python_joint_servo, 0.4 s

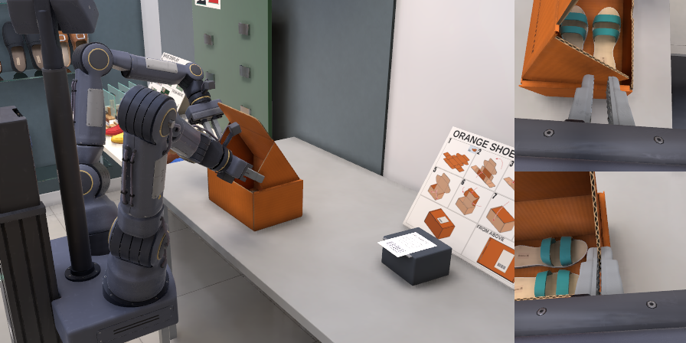R joints -46 1 -10 133 -90 39 97, 433 -119 152, 83 0 -56, 1 -100 1, 2. L joints -31 15 -37 92 30 76 -105, 449 139 183, 6 -65 -76, -100 -1 -7, 14. Torso joints 346. Base. Camera -317 -1330 738, 49 79 -37, 85 -53 -1
right.servo_j([-0.799, 0.010, -0.180, 2.320, -1.579, 0.689, 1.691])
right.gripper.move(0.002)
left.servo_j([-0.532, 0.261, -0.642, 1.610, 0.530, 1.329, -1.825])
left.gripper.move(0.014)
torso.move(0.346)
base.move(0.000, 0.000, 0.000)

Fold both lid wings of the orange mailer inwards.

right.servo_j([-0.800, 0.021, -0.176, 2.318, -1.587, 0.704, 1.701])
right.gripper.move(0.000)
left.servo_j([-0.498, 0.390, -0.648, 1.133, 0.587, 1.693, -1.616])
left.gripper.move(0.050)
torso.move(0.347)
